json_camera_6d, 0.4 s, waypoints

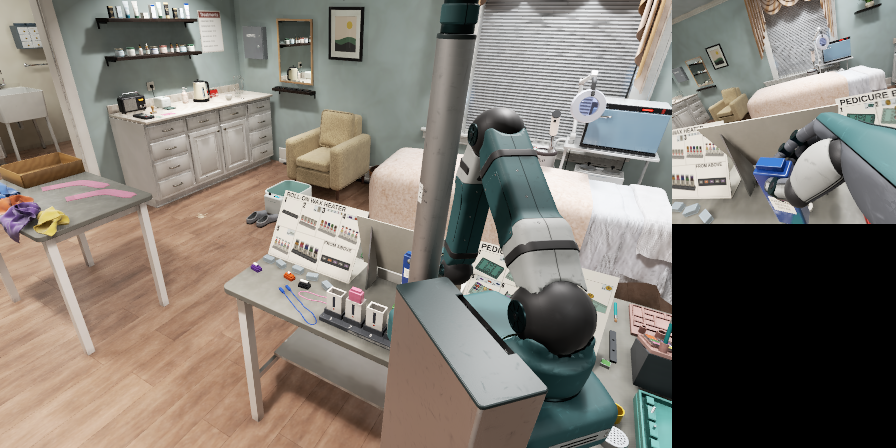R 238 105 1196, -61 22 76, 68 -34 65, 19, tips 15 29 124, 21 63 125, 3 63 125. Base. Camera 958, 1 -89 -46
{"arm": {"position": [0.238, 0.105, 1.196], "rotation": [-0.400, -0.915, -0.056, 0.683, -0.338, 0.648], "gripper": 0.019, "thumb": [0.015, 0.029, 0.124], "index": [0.021, 0.063, 0.125], "middle": [0.003, 0.063, 0.125]}, "base": [0.000, 0.000, 0.000]}

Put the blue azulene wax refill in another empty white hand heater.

{"arm": {"position": [0.139, 0.117, 1.195], "rotation": [-0.457, -0.881, -0.125, 0.545, -0.388, 0.743], "gripper": 0.004, "thumb": [0.017, 0.046, 0.119], "index": [0.020, 0.051, 0.121], "middle": [0.004, 0.058, 0.122]}, "base": [0.000, 0.000, 0.000]}
